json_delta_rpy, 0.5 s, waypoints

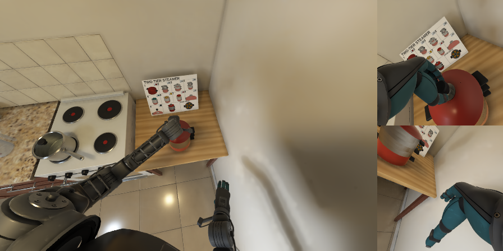R 267 -132 988, 16 -15 -98, 97 20 13, 96, tips 15 -12 123, 21 106 124, 4 106 125, -13 107 122. L 494 236 1053, 0 1 -100, -84 -53 0, 29, tips 16 -25 124, 24 -69 125, 6 -68 125, -10 -40 63. Base. Head 25 63. Camera 217 27 1750, 41 19 -89, 43 -90 0

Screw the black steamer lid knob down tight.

{"right": {"position": {"x": -0.1, "y": 0.0, "z": 0.1}, "index": {"index_x": 0.0, "index_y": -0.1, "index_z": 0.0}, "ring": {"ring_x": 0.0, "ring_y": -0.1, "ring_z": 0.0}}, "left": {"position": {"x": -1.9, "y": 0.5, "z": -2.2}, "rotation": {"roll": -0.4, "pitch": 0.3, "yaw": -52.1}, "grip": 0.14, "thumb": {"thumb_x": 0.0, "thumb_y": -20.0, "thumb_z": -6.0}, "index": {"index_x": -1.0, "index_y": 10.0, "index_z": -3.0}, "middle": {"middle_x": 0.1, "middle_y": 9.7, "middle_z": -3.8}, "ring": {"ring_x": 0.0, "ring_y": -1.1, "ring_z": -5.8}}}
